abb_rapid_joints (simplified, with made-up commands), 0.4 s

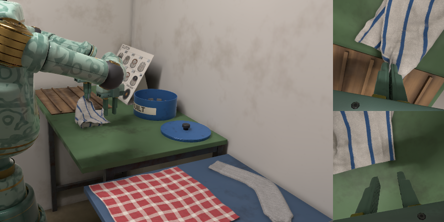R joints 76 -5 -86 70 103 -107 6, 451 87 68, -1 0 -100, 98 22 -1, 30. L joints 69 62 -78 115 105 -101 2, 413 297 82, 0 0 -100, -99 -15 0, 2. Torso joints 342. Base. Camera 3 -1179 537, 47 82 -32, 88 -48 7
T_ROB_R: MoveAbsJ [76.0,-5.2,-85.8,70.0,103.5,-107.2,6.3], v10, fine, tool0;
T_ROB_R: g_MoveTo 30.3;
T_ROB_L: MoveAbsJ [69.5,62.5,-78.2,115.0,104.9,-101.2,2.1], v10, fine, tool0;
T_ROB_L: g_MoveTo 1.9;
Set_torso [341.8];
Set_base [0.0,0.0,0.0];

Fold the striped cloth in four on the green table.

T_ROB_R: MoveAbsJ [75.3,-5.9,-85.7,68.6,101.9,-106.4,3.6], v20, fine, tool0;
T_ROB_L: g_MoveTo 0.3;
